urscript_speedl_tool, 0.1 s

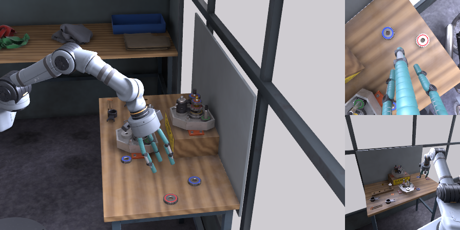R -19 934 1299, 37 92 -10, 22 -19 -96, 66. Base. Camera 1020, 1 49 87, 100 -2 0

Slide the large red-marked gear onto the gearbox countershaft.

speedl(in_tool([-0.025, 0.193, 0.121, -0.15, 0.26, 0.00]), a=5)
rq_move(124)
set_base([0.000, 0.000, 0.00])
